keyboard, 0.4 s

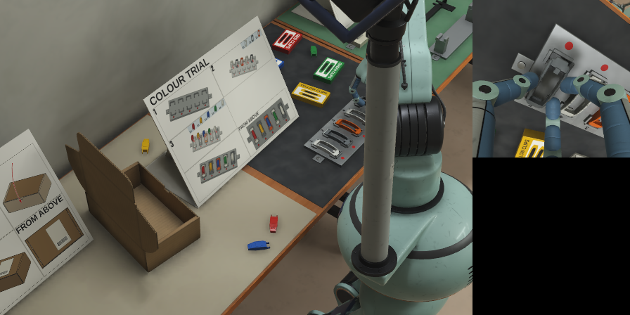R 367 1293 1489, 0 100 0, -63 0 -78, 25, tips 0 -25 147, 14 11 145, -15 11 145. Base. Camera 2131, 0 71 70, 100 0 0

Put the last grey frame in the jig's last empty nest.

> f7 x15
